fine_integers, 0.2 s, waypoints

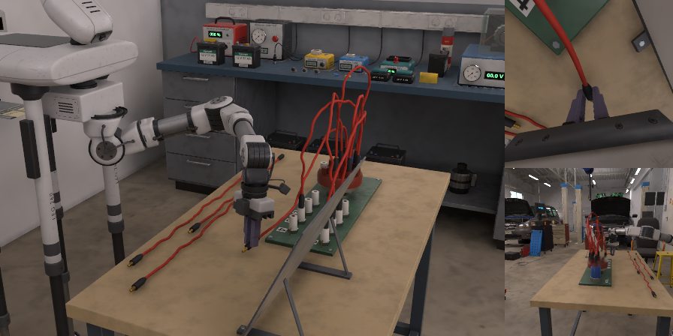R 785 -151 862, 0 -13 -99, 87 -48 6, 14. Base. Camera 1331 -1377 1566, -38 86 -35, 91 41 0
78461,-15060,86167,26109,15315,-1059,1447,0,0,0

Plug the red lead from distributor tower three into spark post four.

79019,-12623,87167,28635,13327,2403,5,-24,-48,0
